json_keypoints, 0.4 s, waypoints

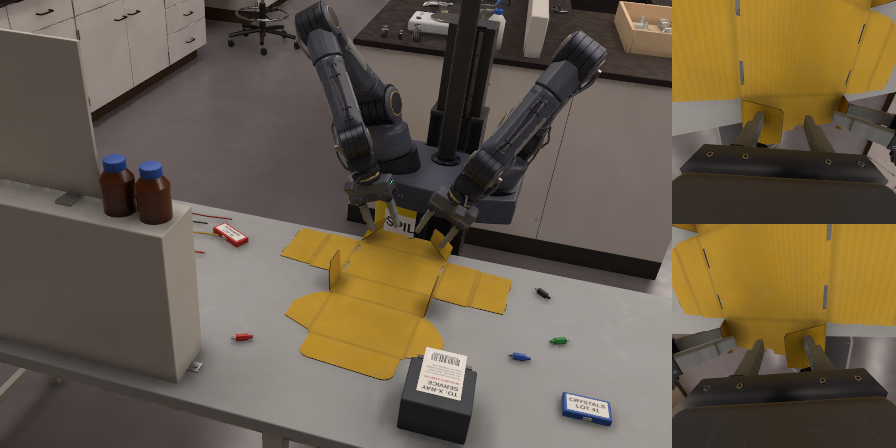R 405 -62 56, 0 41 -91, 0 -91 -41, 57. L 404 62 56, 0 -41 -91, 0 -91 41, 58. Base. Camera 1730 268 893, -80 -28 -53, -36 93 5
{"right": {"points": [405.0, -111.0, 165.2, 404.6, -26.6, 71.5, 404.8, -97.4, 39.9]}, "left": {"points": [403.8, 110.4, 165.1, 403.7, 26.1, 71.3, 403.6, 97.1, 39.7]}, "base": [0.0, 0.0, 0.000]}

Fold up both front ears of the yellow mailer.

{"right": {"points": [404.5, -109.0, 149.6, 404.2, -24.2, 58.6, 404.4, -81.8, 28.2]}, "left": {"points": [403.1, 108.5, 150.4, 403.7, 24.0, 59.2, 403.6, 81.9, 28.9]}, "base": [-0.1, 0.2, 0.000]}
